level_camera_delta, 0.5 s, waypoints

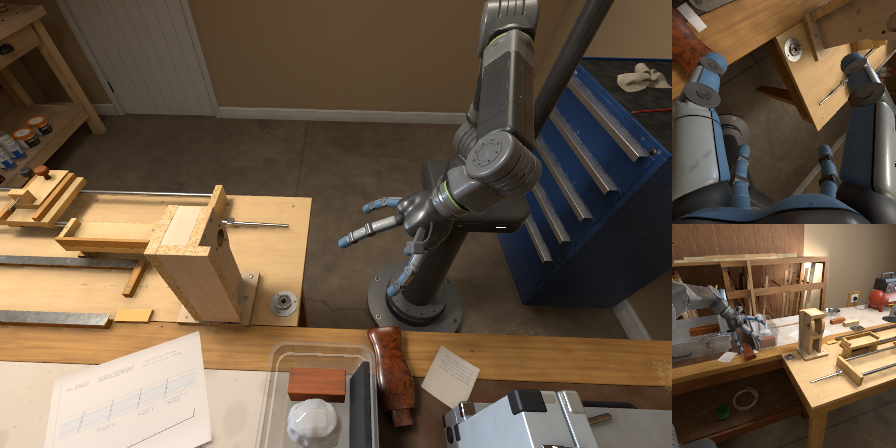R 88 494 363, -58 81 5, -21 -21 96, 150, tips 0 -86 147, 86 0 147, 0 86 147, -86 0 147. Camera 1560, 1 76 65, 100 -1 0

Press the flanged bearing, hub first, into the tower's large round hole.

R444518543477530494500
